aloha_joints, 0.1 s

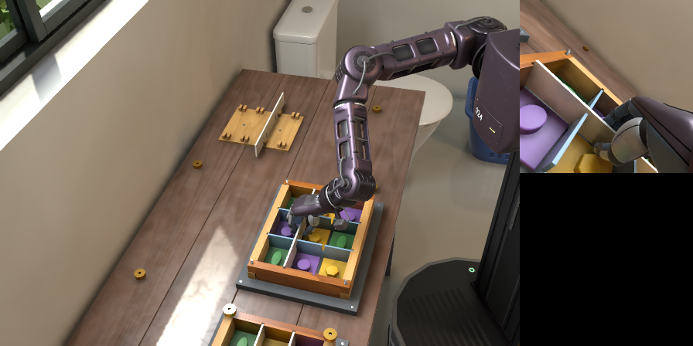R joints 94 -2 -125 81 58 -78 127, 557 37 42, 11 -6 -99, 86 -50 13, 9, tips 12 29 104, 20 51 106, 6 50 105, -8 36 48, -19 35 44. Torso joints 651. Base. Camera 766 947 1076, -10 -74 -67, -98 20 -7
[1.641, -0.039, -2.178, 1.422, 1.014, -1.362, 2.217, 0.11, 0.012, 0.029, 0.104, 0.020, 0.051, 0.106, 0.006, 0.050, 0.105, -0.008, 0.036, 0.048, -0.019, 0.035, 0.044, 0.651, 0.000, 0.000, 0.000]

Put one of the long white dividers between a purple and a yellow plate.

[1.648, -0.037, -2.176, 1.429, 1.016, -1.366, 2.210, 0.10, 0.013, 0.029, 0.104, 0.020, 0.050, 0.105, 0.006, 0.049, 0.105, -0.008, 0.036, 0.049, -0.018, 0.033, 0.047, 0.651, 0.000, 0.000, 0.000]
